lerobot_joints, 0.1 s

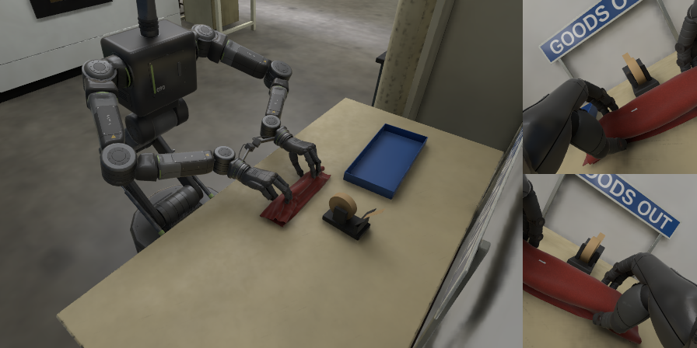R joints 71 30 -88 90 -15 -55 101, 669 -71 838, 65 15 -74, 75 0 66, 41, tips 16 10 125, 25 66 127, 7 66 127, -11 43 56, -22 42 51. L joints 71 31 -87 91 -15 -53 100, 669 82 838, 65 -15 -75, -76 0 -65, 40, tips 15 -11 125, 25 -67 127, 7 -66 126, -10 -43 56, -22 -42 51. Torso joints 224. Base. Camera 1105 -717 1592, -48 60 -64, 78 63 0
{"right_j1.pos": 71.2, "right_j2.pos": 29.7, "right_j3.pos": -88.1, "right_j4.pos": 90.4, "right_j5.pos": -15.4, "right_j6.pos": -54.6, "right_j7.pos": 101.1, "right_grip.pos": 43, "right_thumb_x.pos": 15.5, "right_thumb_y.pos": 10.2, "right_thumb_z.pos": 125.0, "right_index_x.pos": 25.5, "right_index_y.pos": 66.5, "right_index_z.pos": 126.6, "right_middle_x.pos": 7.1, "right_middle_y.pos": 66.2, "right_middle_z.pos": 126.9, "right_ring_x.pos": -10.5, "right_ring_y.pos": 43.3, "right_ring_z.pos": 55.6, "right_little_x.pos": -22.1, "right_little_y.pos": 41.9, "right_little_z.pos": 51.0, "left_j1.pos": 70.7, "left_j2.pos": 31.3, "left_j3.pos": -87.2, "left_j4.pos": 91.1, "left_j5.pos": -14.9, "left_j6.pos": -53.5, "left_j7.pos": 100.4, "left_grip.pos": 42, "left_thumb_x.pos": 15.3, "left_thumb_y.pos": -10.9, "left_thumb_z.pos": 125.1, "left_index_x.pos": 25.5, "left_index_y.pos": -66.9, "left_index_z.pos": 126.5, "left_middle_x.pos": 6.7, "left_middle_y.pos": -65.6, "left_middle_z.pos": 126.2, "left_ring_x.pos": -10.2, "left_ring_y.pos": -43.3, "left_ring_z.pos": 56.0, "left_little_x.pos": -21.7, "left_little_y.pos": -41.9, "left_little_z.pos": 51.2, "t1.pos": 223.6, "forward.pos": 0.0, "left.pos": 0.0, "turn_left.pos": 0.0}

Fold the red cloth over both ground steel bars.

{"right_j1.pos": 72.2, "right_j2.pos": 29.0, "right_j3.pos": -88.0, "right_j4.pos": 88.1, "right_j5.pos": -13.1, "right_j6.pos": -52.2, "right_j7.pos": 100.2, "right_grip.pos": 28, "right_thumb_x.pos": 19.6, "right_thumb_y.pos": 60.2, "right_thumb_z.pos": 108.9, "right_index_x.pos": 20.4, "right_index_y.pos": 41.3, "right_index_z.pos": 117.2, "right_middle_x.pos": 5.2, "right_middle_y.pos": 42.4, "right_middle_z.pos": 116.0, "right_ring_x.pos": -10.8, "right_ring_y.pos": 43.6, "right_ring_z.pos": 55.4, "right_little_x.pos": -21.6, "right_little_y.pos": 41.6, "right_little_z.pos": 51.3, "left_j1.pos": 72.2, "left_j2.pos": 30.5, "left_j3.pos": -87.4, "left_j4.pos": 88.7, "left_j5.pos": -11.6, "left_j6.pos": -51.4, "left_j7.pos": 98.9, "left_grip.pos": 27, "left_thumb_x.pos": 19.6, "left_thumb_y.pos": -61.8, "left_thumb_z.pos": 109.0, "left_index_x.pos": 20.5, "left_index_y.pos": -42.0, "left_index_z.pos": 117.5, "left_middle_x.pos": 5.5, "left_middle_y.pos": -44.4, "left_middle_z.pos": 116.5, "left_ring_x.pos": -10.6, "left_ring_y.pos": -43.0, "left_ring_z.pos": 55.6, "left_little_x.pos": -21.1, "left_little_y.pos": -41.4, "left_little_z.pos": 51.4, "t1.pos": 224.3, "forward.pos": 0.1, "left.pos": 0.2, "turn_left.pos": 0.0}
